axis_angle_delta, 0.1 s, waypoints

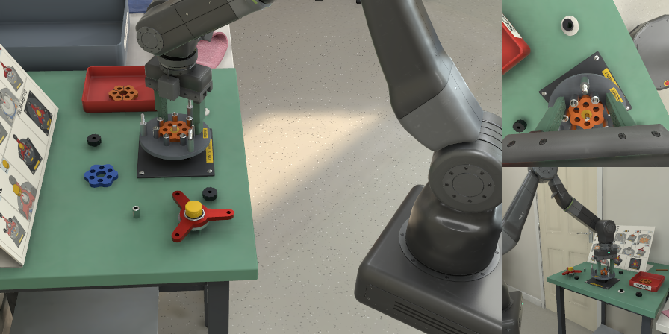R 578 40 899, 0 0 -100, -99 -12 0, 63. Base. Camera -81 912 1705, 38 -66 -64, -85 -52 3

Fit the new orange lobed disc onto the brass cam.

position: 0.0 0.0 0.0; rotation: 0.99 0.00 0.12 0.8; gripper: 6.0
base: 0.1 0.0 0.0
